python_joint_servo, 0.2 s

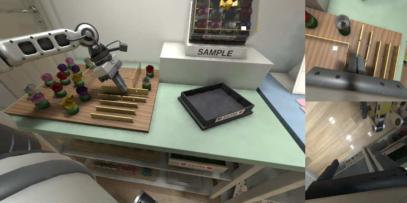R joints 133 105 -105 141 -75 115 -139, 220 -360 93, 0 0 -100, 0 100 0, 110. L joints 104 88 -101 109 -70 76 -47, 390 357 50, 17 -39 -91, -91 -41 0, 2. Torso joints 227. Base. Head 32 42. Camera 110 44 346, 62 39 -68, 53 -85 0
right.servo_j([2.326, 1.831, -1.839, 2.459, -1.309, 2.002, -2.430])
right.gripper.move(0.110)
left.servo_j([1.812, 1.544, -1.755, 1.901, -1.228, 1.319, -0.827])
left.gripper.move(0.002)
torso.move(0.227)
base.move(0.000, 0.000, 0.000)
head.move(0.561, 0.741)

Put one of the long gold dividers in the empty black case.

right.servo_j([2.322, 1.835, -1.844, 2.461, -1.318, 1.997, -2.434])
left.servo_j([1.846, 1.478, -1.742, 1.945, -1.239, 1.312, -0.678])
left.gripper.move(0.000)
torso.move(0.229)
